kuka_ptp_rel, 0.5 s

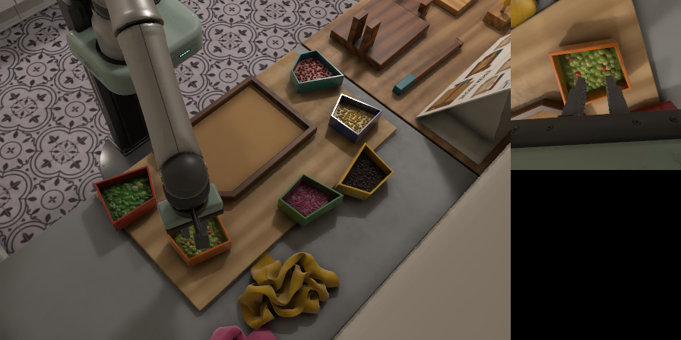R joints 21 42 -2 75 1 64 -3, 612 -240 954, 0 0 -100, -35 -94 0, 26. Torso joints 493. Base. Camera 943 -435 1845, -34 37 -87, 70 72 3

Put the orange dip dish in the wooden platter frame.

PTP_REL {A1 -4.45, A2 -0.86, A3 0.50, A4 1.79, A5 -0.34, A6 -0.93, A7 3.62}
